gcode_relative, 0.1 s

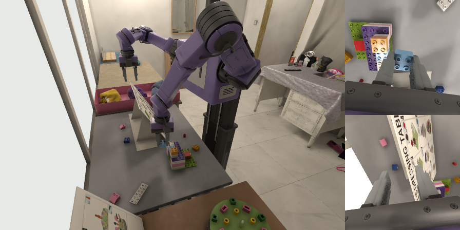R 380 -241 343, 0 0 -100, -97 26 0, 47. L 369 133 153, 1 0 -100, 92 -40 0, 30. Base. Camera 615 673 667, -41 -75 -53, -88 48 0

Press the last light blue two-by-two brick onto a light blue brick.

T2 G91 G1 X-9.3 Y-1.8 Z-3.2 A0.1 B0.0 C1.4 S0.3
